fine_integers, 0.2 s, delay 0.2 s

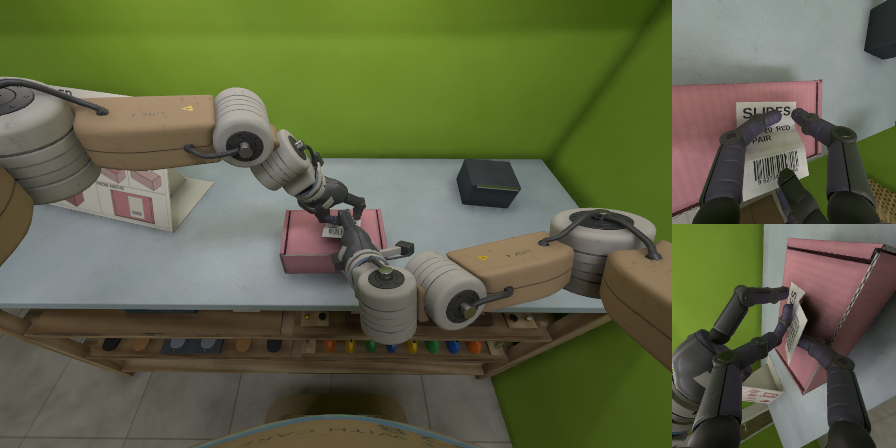R 425 -11 120, 85 20 -49, -48 -10 -87, 18, tips 0 -15 146, 0 19 147. L 481 -27 92, 27 -46 -84, -1 -88 48, 11, tips 0 17 146, 0 -10 145. Base. Head 0 50. Camera 97 0 532, 64 0 -77, 0 -100 0
42464,-1087,11992,-17095,13668,-7809,1771,0,-1525,14628,0,1905,14672,48095,-2695,9239,26194,803,3642,1077,0,1689,14623,0,-1048,14516,0,0,0,-10,8734

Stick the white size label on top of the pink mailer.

41639,-1118,12021,-17105,13666,-7808,335,0,-1519,14634,0,1532,14710,48103,-2546,8367,26240,815,3610,4840,0,1735,14627,0,-4828,15105,1,-6,2,-14,8733
